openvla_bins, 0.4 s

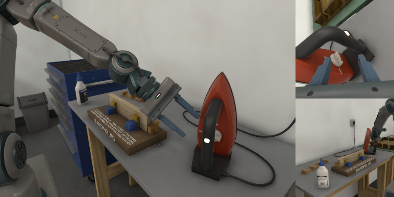R 105 65 461, 76 65 -1, -65 75 -11, 50. Base. Camera 364, -2 -94 -34

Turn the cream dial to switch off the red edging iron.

129 129 133 174 158 123 116 128 128 128
